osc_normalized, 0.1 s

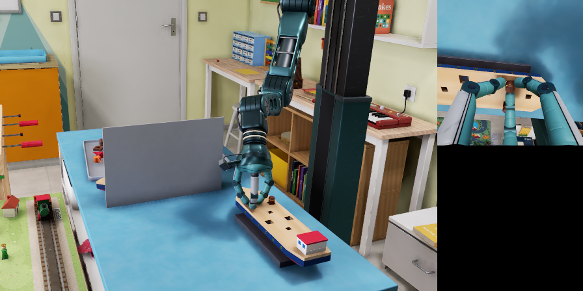R 352 485 79, -2 0 -100, -21 -98 1, 20, tips 0 -19 152, 15 9 152, -16 9 152. Base. Camera 690 1544 624, -21 -92 -34, -98 21 3

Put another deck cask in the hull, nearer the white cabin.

[0.000, 0.000, 0.037, 0.000, 0.000, 0.000, 0.70, 0.000, 0.000, 0.000, 0.006, 0.003, -0.001, -0.004, 0.006, 0.006, 0.000, 0.000, 0.000]
